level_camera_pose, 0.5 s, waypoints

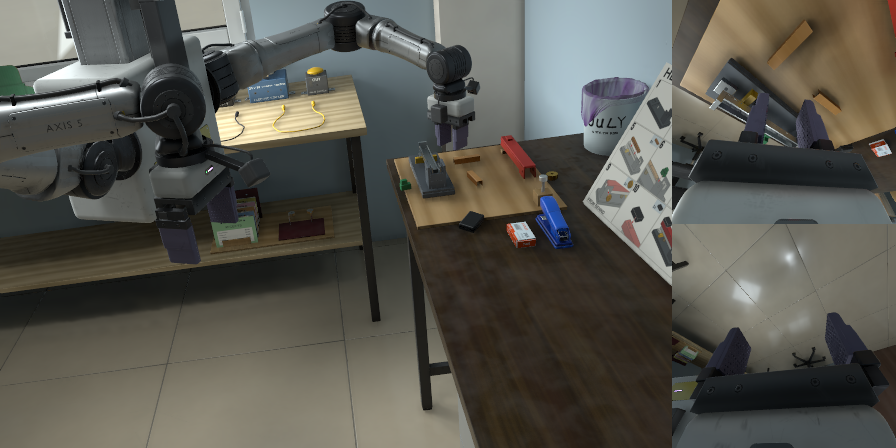R -215 395 782, 0 100 0, -33 0 -95, 94. L 192 590 1491, 0 100 0, 64 0 -77, 37. Base. Camera 669, -6 46 89, 99 12 0
R446599446500600500467500405094 L548648623500600500564500423037 B500500500

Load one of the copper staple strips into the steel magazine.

L556651631500600500511500401037
